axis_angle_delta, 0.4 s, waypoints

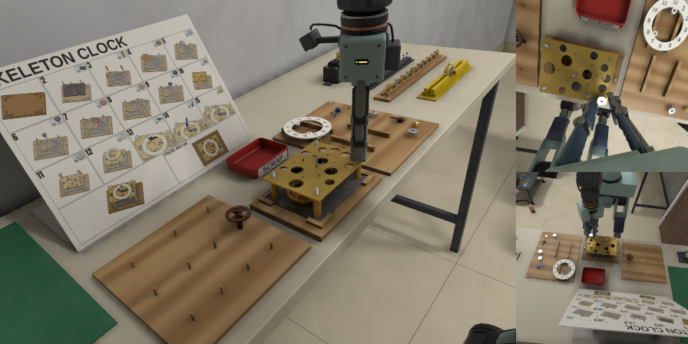R 401 -65 75, 0 0 -100, 45 -89 0, 26. Base. Camera 130 451 396, 60 -60 -53, -75 -65 -11

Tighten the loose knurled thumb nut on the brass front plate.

position: 0.0 0.1 -0.1; rotation: 0.00 0.01 1.00 53.2
